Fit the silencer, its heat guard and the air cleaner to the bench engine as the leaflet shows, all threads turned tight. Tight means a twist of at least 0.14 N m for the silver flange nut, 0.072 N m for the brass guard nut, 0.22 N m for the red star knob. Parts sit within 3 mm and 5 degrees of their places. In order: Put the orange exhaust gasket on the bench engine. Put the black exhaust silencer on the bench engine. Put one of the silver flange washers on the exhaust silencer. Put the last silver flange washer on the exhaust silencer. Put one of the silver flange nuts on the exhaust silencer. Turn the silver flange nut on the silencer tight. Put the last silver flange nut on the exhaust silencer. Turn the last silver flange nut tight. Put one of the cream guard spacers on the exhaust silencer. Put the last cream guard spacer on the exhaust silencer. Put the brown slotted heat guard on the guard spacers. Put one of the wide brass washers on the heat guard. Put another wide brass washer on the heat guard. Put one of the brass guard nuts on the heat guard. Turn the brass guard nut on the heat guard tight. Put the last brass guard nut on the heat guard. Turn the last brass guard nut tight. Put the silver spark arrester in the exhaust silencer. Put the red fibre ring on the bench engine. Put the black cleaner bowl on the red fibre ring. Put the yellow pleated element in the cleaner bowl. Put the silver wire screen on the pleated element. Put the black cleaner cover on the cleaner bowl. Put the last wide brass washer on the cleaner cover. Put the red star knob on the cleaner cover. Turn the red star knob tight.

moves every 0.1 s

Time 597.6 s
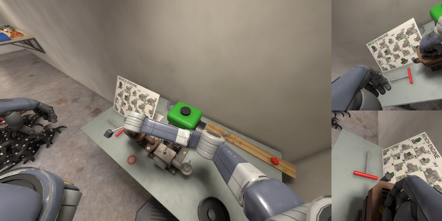C547 R457636333500600500451500587000t516536606i519556609m506545562r490542556l478541551e546605298 L400580303501600500475500403035t515478624i521428626m504428625r487427621l472426610e383593239 E505547

Rt500498500i500502500
Rt500496500i500504500
Rt500495501i499505500
Rt501495500i499506499m500499505r500500502l500500503
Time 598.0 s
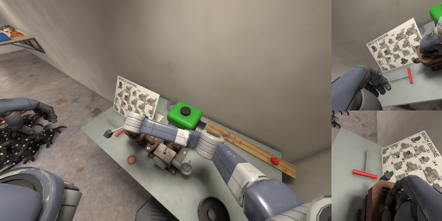C547 R457637333501600500452500588005t515533606i519560609m506544563r490541557l478541551e546605298 L400580303501600500475500403035t515478624i521428626m504428625r487427621l472426610e383593239 E505547

Rt502498500i499503499m500499507r500499506l500499503
Rm500499507l501497504
Rt501501500m500500506l501498504
Rr500500502l500500503
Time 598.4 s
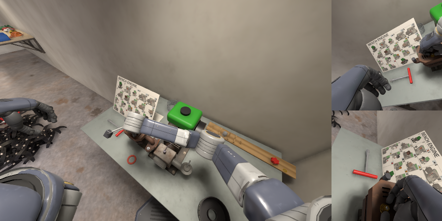C547 R457637333501600500452500588008t517531606i518563608m506543570r490540563l479539555e546605298 L400580303501600500475500403035t515478624i521428626m504428625r487427621l472426610e383593239 E505547

Rr500500502l500500503
Rm500500502r500500502
R501499498500497500500
R501499499500484500500r500500501l500500501e511497503
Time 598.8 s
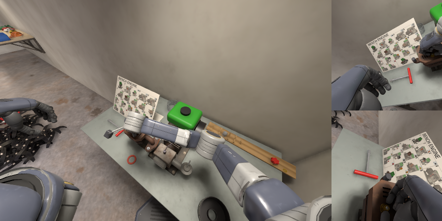C547 R457637332501600500447500585007t517531606i518563608m506543574r490540565l479539559e546605298 L400580303501600500475500403035t515478624i521428626m504428625r487427621l472426610e383593239 E505547

R500499499500469500500
R500499500500463500500
R500499500500462501500
R500499499500461501500
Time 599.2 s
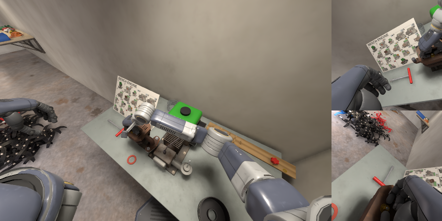C547 R456637333501600500410501544007t517531606i518563608m506543574r490540566l479539559e552603300 L400580303501600500475500403035t515478624i521428626m504428625r487427621l472426610e383593239 E505547

R500499499500461500500
R500499499500462500500
R500499498500464501500t500504500i500496500
R500499498500478501500t500505500i500495500
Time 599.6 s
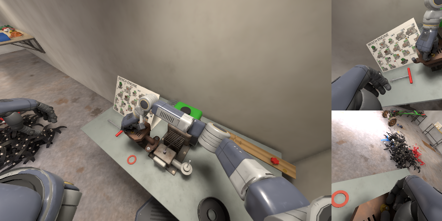C547 R456637333500600500400500496006t517532606i518562608m506543574r490540566l479539559e549599302 L400580303501600500475500403035t515478624i521428626m504428625r487427621l472426610e383593239 E505547

R501499499500492501500i500495500
Rt501498500i501495500
Rt500497500i501495500
Ri501494500
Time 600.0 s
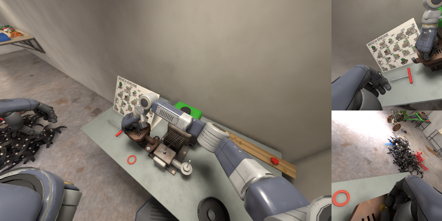C547 R456637333500600500401499489002t518533607i519557609m506543574r490540566l479539559e548598302 L400580303501600500475500403035t515478624i521428626m504428625r487427621l472426610e383593239 E505547

Rt500505497i501495496m500500499
Rt502517491i503486489m500500497r500501498l500500498
Rt503525484i505479481r500500497l501500497
Rt504526482i506476479m500500497
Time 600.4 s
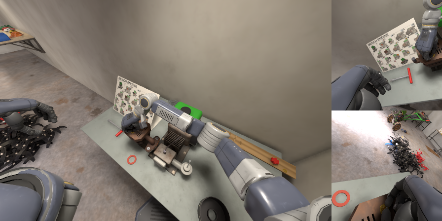C547 R456637333500600500401500489000t517535606i519556608m506543572r490540563l479539557e548598302 L400580303501600500475500403035t515478624i521428626m504428625r487427621l472426610e383593239 E505547

R501499499501501500500t504527481i506474478m500500497r500500497l501501497
R501500499501506500500m500500497r500500497
R501500499500511500500m500500497l500500498e507501500
R501500499500514500500i506474477m500500497r500500497l500500498
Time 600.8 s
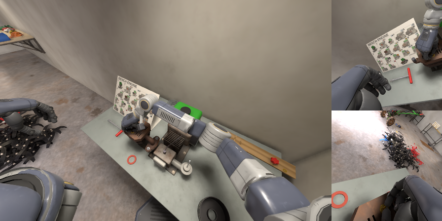C547 R456637333500600500400500497000t517536606i519556609m506543569r491540561l479540555e550599302 L400580303501600500475500403035t515478624i521428626m504428625r487427621l472426610e383593239 E505547

R501500499500514500500
R501500499500514500500m500500497r500501497l500501498
R501500499500514500500
R501500499500514500500
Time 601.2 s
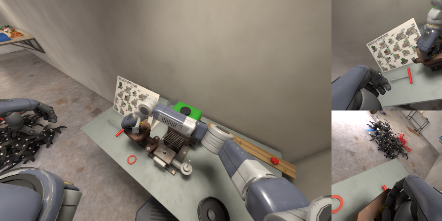C547 R456637333500600500402500519000t516536606i519556609m506543565r491541558l479540552e553600301 L400580303501600500475500403035t515478624i521428626m504428625r487427621l472426610e383593239 E505547

R501500499500514500500m500501498r499501499l500501499
R502500499500514500500
R502500500500513500500t505521486i505478483
R501500500500508499500t502508496i501491495m500499501r501500500
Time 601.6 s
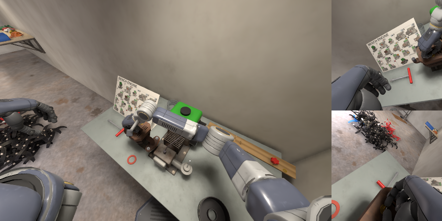C547 R456637333500600500408500539000t515536606i519556609m506544563r490541557l478541552e554602300 L400580303501600500475500403035t515478624i521428626m504428625r487427621l472426610e383593239 E505547

Rt501499500i500501500l500499501
R502501500t501498500i500502500
Rt501497500i500504500
R501500499t501495501i500505500
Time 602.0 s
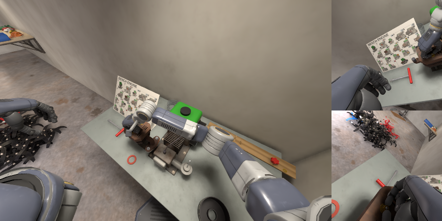C547 R456637333501600500409500540003t515533606i518559609m507543564r491541557l478540552e553602300 L400580303501600500475500403035t515478624i521428626m504428625r487427621l472426610e383593239 E505547

Rt501496500i499506499m500500505r500498503l500500502
Rt502498500i500504499m500500506r499499506
Rt501500500i499501499m500500506l501499505
Rt501501500m500501505r499500503
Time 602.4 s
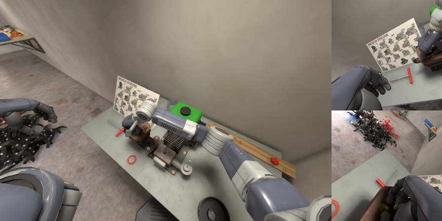C547 R456637333501600500408500540008t517531606i518563608m507543571r490540562l479540556e553602300 L400580303501600500475500403035t515478624i521428626m504428625r487427621l472426610e383593239 E505547

Rr500500502l501499504
Rm500500502r500500502l500500502
Rm500500502r500500502l500500502
R501497499r500500502
R502488500501501500500e501492505
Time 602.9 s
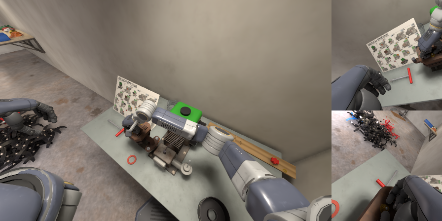C547 R456637333501600500408500540007t517531606i518563608m507543574r490540565l479539559e553602300 L400580303501600500475500403035t515478624i521428626m504428625r487427621l472426610e383593239 E505547

R504479502501503500500
R510480511503507499500
R516485521505511497500
R519494525506513497500
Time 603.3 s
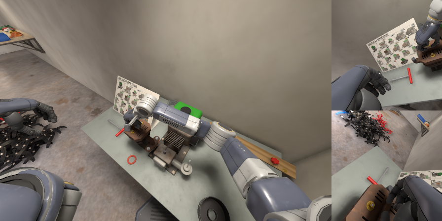C547 R460629338503600505413500550007t517531606i518563608m507543574r490540566l479539560e555597303 L400580303501600500475500403035t515478624i521428626m504428625r487427621l472426610e383593239 E505547

R518501524506512497500
R515508518504510497500
R510511513503507498500
R505508506
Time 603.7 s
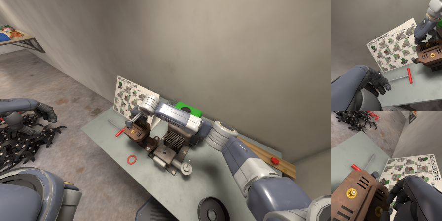C547 R466631347508599510421500562007t517531606i518563608m507543574r490540566l479539560e556598303 L400580303501600500475500403035t515478624i521428626m504428625r487427621l472426610e383593239 E505547

hold
hold
hold
R501504498500501499500
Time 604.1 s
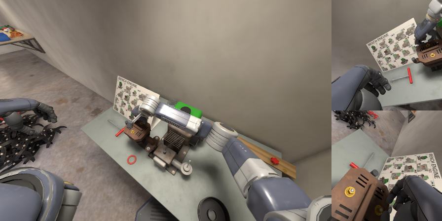C547 R467633348508599511422500563007t517531606i518563608m507543574r490540566l479539560e556598303 L400580303501600500475500403035t515478624i521428626m504428625r487427621l472426610e383593239 E505547

R501509498
R500510498
R500507498
R501503499
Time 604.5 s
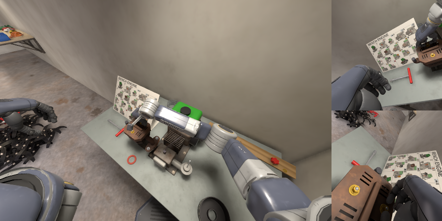C547 R467636348509599510423501563007t517531606i518563608m507543574r490540566l479539560e556600302 L400580303501600500475500403035t515478624i521428626m504428625r487427621l472426610e383593239 E505547

hold
hold
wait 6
Rt500504500i500496500
Rt500505500i500495500
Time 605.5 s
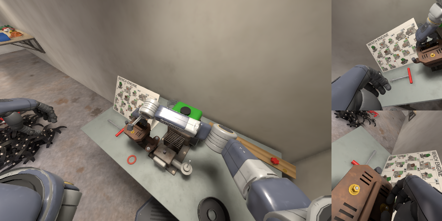C547 R467637348509599511423501563004t517533606i518561608m507543574r490540566l479539560e556600302 L400580303501600500475500403035t515478624i521428626m504428625r487427621l472426610e383593239 E505547

Ri500495500
Ri501495500
Rt501497500i501495500
R501500499t500496500i500497500
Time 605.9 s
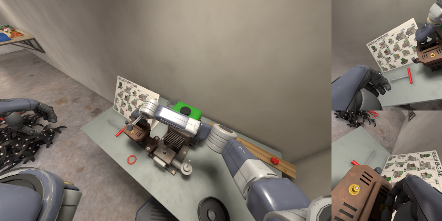C547 R467636348509599511423500563000t517535607i519557609m507543574r490540566l479539560e556600302 L400580303501600500475500403035t515478624i521428626m504428625r487427621l472426610e383593239 E505547

Rt501508495i502491494m500500498r500500499l500500499e501497502
Rt502520488i504482486m500500497r500500497l500500497
R502499499t504527482i506476479m500500497l501500497
Rm500500497r500500497
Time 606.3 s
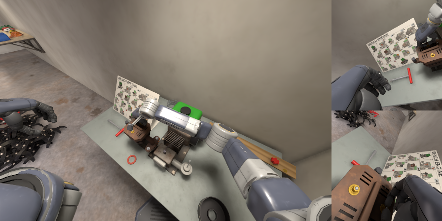C547 R467636348509599510423501563000t518536606i519556608m507543572r490540563l479539557e556599302 L400580303501600500475500403035t515478624i521428626m504428625r487427621l472426610e383593239 E505547

R502499499501501500500t504527481i506474478m500500497r500500497l501501498
R502499499501507500500i506474477m500500497l500500498
R502500500500512500500t504526480m500500497r500500497l500500498
R502500500500515500500m500500497r500500497l500500498
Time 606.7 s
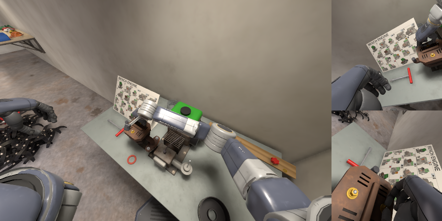C547 R467636348510599510431500572000t517536606i519556609m507544568r490540560l479540555e555599302 L400580303501600500475500403035t515478624i521428626m504428625r487427621l472426610e383593239 E505547

R502500500500516500500
R502500500500516500500m500500497r500501498l500501498
R502500500500516500500
R502500500500516500500
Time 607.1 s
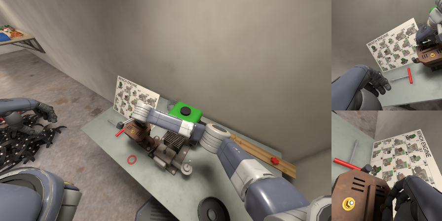C547 R467636348512599507447500585000t516536606i519556609m507544565r490541558l479540553e550599302 L400580303501600500475500403035t515478624i521428626m504428625r487427621l472426610e383593240 E505547

R502500500500516500500m500501498r499501499l500501499
R502500499500516500500e487495501
R502500499500515500500t504521486i504478483r500501499
R502500499500509499500t502508496i501491495m500499501r501500500
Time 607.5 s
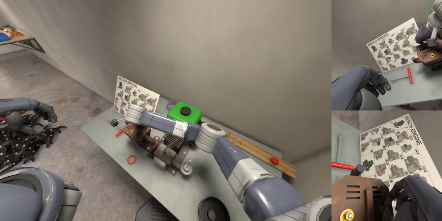C547 R467636348513599504470500595000t515536607i519556609m507545563r490541557l478541552e545598302 L400580303501600500475500403035t515478624i521428626m504428625r487427621l472426610e384593239 E505547

Rt501499500i500501500l500499501
Rt501498500i500502500r500499501
Rt501496500i500504500
Rt500495500i500505500
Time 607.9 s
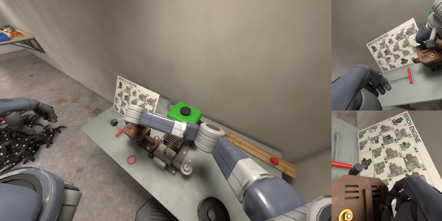C547 R468636348514599504471500596003t516533606i519559609m507543564r490541558l478540553e544598302 L400580303501600500475500403035t515478624i521428626m504428625r487427621l472426610e383593239 E505547

Rt501496500i499506499m500500505r500500502l500500502
Rt501498500i499503499m500500506r500500506l500500503
Rt501500500m500500506l501499503
Rm500500505r500499503
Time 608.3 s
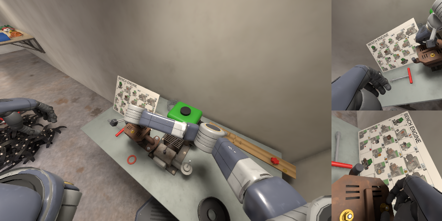C547 R467637347514599504471500596007t517531606i518563608m507543570r490540563l478540556e544598302 L400580303501600500475500403035t515478624i521428626m504428625r487427621l472426610e383593239 E505547

Rm500500504r500500502l500500502
Rr500500502l500500502
hold
R501497499r500500502l500500502
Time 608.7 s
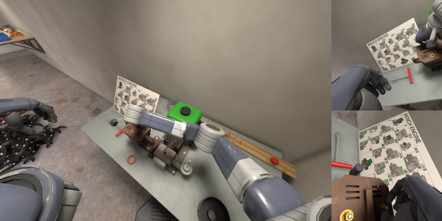C547 R467636347514599504471500596007t517531606i518563608m507543573r490540565l478540558e544598302 L400580303501600500475500403035t515478624i521428626m504428625r487427621l472426610e383593239 E505547

R501487499500501501500
R503476498500502501500m499500501
R511467493500504502500l501499501
R520464487499506502500
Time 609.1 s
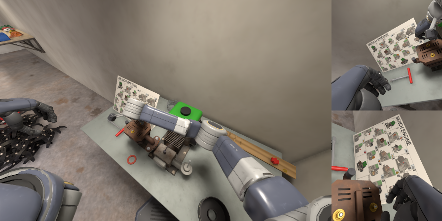C547 R470625346512599503475500597007t517531606i518563608m506543574r491540566l479539559e545596303 L400580303501600500475500403035t515478624i521428626m504428625r487427621l472426610e384593239 E505547

R528468481499507503500e517496504
R533474477499508503500
R537481475499509503500
R539486474499510503500
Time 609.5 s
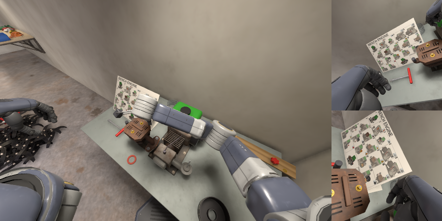C547 R482616337508600501486500599007t517531606i518563608m506543574r491540566l479539560e554597303 L400580303501600500475500403035t515478624i521428626m504428625r487427621l472426610e383593239 E505547

R539490473499510504500
R539493472499510503500e523512492
R540497472500509503500e530503495
R538502473500507503500e540489500
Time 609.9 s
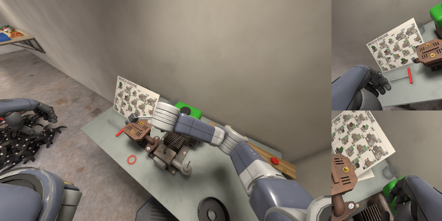C547 R499612326501600501500499600007t517531606i518563608m506543574r491540566l479539560e566601300 L400580303501600500475500403035t515478624i521428626m504428625r487427621l472426610e383593239 E505547

R531508478499506502500e535490498
R523512484499504501500e523502492
R512509490499502500500e511504494
hold
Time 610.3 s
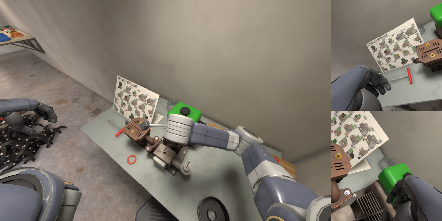C547 R509616319499600500507500600007t517531606i518563608m506543574r491540566l479539560e577600298 L400580303501600500475500403035t515478624i521428626m504428625r487427621l472426610e383593239 E505547

hold
hold
hold
hold
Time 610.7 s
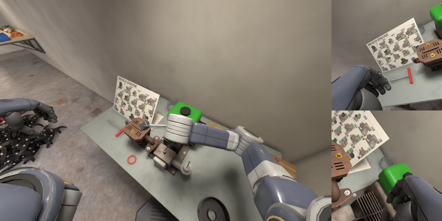C547 R509616319500600500507500600007t517531606i518563608m506543574r491540566l479539560e577600298 L400580303501600500475500403035t515478624i521428626m504428625r487427621l472426610e383593239 E505547

R502500499
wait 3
Rt500499502i500501502
Rt501493509i499509510m500501511
Rt501478517i500524517m499511532
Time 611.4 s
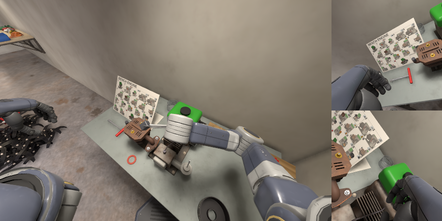C547 R509616319500600500507500600008t517531607i518564610m506543575r491540566l479539560e577600298 L400580303501600500475500403035t515478624i521428626m504428625r487427621l472426610e383593239 E505547

Rt500467516i503535514m499540547
Rt500465508i506531505m501560538
Rt498478501i506517499m501547519
Rt497489498i504506498m501528503
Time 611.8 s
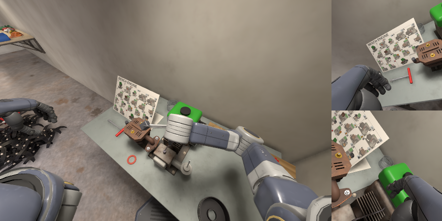C547 R509616319500600500507500600092t517492624i522602625m506596626r491540566l479539560e577600298 L400580303501600500475500403035t515478624i521428626m504428625r487427621l472426610e383593239 E505547

Rm501511500
hold
R508499501t500509501i500494500m500489500e508495500
R519497505500501500500t500511501i500491500m500488500e524486499
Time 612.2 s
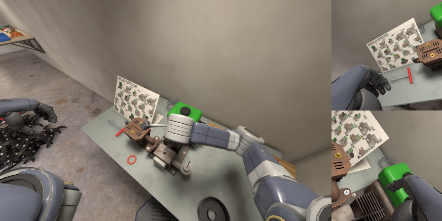C547 R510616319500600500507500600096t515490624i524601626m507604626r491540566l479539560e579599298 L400580303501600500475500403035t515478624i521428626m504428625r487427621l472426610e383593239 E505547

R531497510500502500500t500513501m500489500e539477495
R541501513500503500500t500512500i500491499m500489499e550474487
R547504514500504500500t500512500i500490500m500489500e549485477
R548506514500504500500t500512500i500489500m500488500e542498469
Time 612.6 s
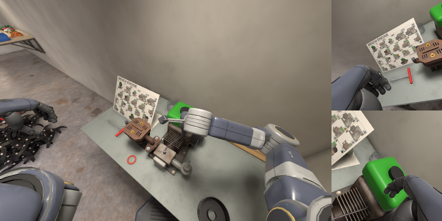C547 R524616324500600500511500599070t515504625i523590625m506589625r491540566l479539560e598590292 L400580303501600500475500403035t515478624i521428626m504428625r487427621l472426610e383593239 E505547

R547507514500504500500t500501500i500499500m500499500e536504465
R546508514500504500500t500513499i500494500m500494499r500500499l500500499e531505464
R546510515500505500500t500501500i500497500m500496500r499500500l500501500e527505464
R547511515500505500500t500503500i500495500l500501500e522505465
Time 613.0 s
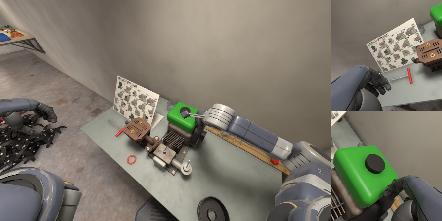C547 R544620331500600499517501599052t515515624i523582626m506581625r491540566l479539559e612592277 L399580303501600500475500403035t515478624i521428626m504428625r487427621l472426610e383593239 E505547

R547512515501505500500t500506499i500496499m500497499e516511465
R546513514501505500500t502526494i499488498m500489497r500501498l500500498e510511469
R545514514500505500500t500507499i500496499m500496499r500500499l500499500
R545516514500505499500t500493501i501502501m500502501r501500500
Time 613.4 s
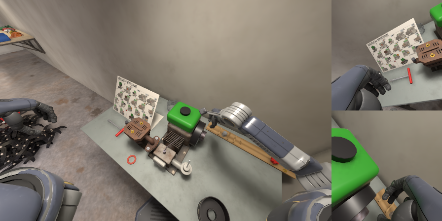C547 R565626338499600500524500597028t516529622i523573624m506573623r490540565l479540559e618596262 L399580303501600500475500403035t515478624i521428626m504428625r487427621l472426610e383593239 E505547

R544518514501505499500r500500501
R543519514501505500500e504504482
R542521513500505500500i500501500e503503486
R541524513500505500500e501504489
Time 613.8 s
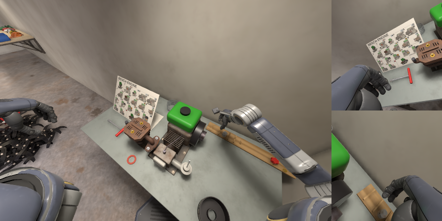C547 R584634345500600500532500595045t515517624i524577626m506577625r490540566l478539559e620598254 L399580303501600500475500403035t515478624i521428626m504428625r487427621l472426610e383593239 E505547

R539527512501505500500e498506492
R536530511501504500500
R531534510500504500500
R525538508500504499500
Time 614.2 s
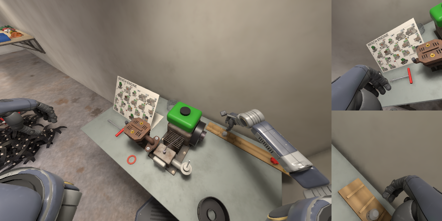C547 R603649351499600499539501592046t515517624i524577625m506577625r490540566l478539559e618602252 L399580303501600500475500403035t515478624i521428626m504428625r487427621l472426610e383593239 E505547

R516536505501503499500e493511500
R508530502
R503519500501501500500
R500508499
